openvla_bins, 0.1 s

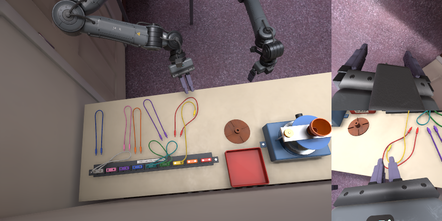R 97 -89 869, 35 88 32, -92 38 -2, 14. L 495 -191 1094, 12 35 93, -89 45 -5, 94. Base. Camera 1638, -12 -35 -93

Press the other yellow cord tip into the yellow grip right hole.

131 132 129 129 131 136 39 128 128 128 128 128 128 255 128 128 128
